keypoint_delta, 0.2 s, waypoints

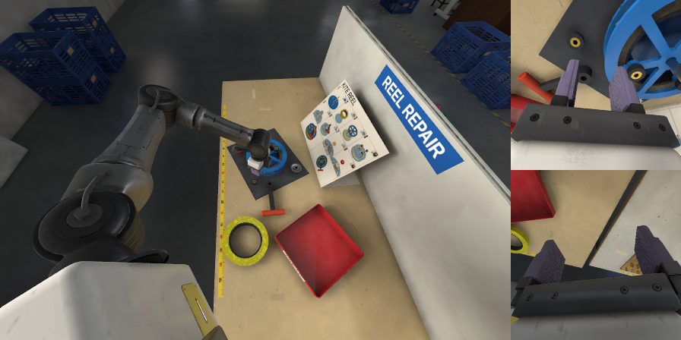R 397 381 -190, 0 100 0, 61 0 -79, 94. L 15 643 376, 0 100 0, 49 0 87, 42. Head 52 60. Camera 742, 0 87 49, 100 0 0

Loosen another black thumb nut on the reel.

R500500500 L508492510519500483481500517 E499500
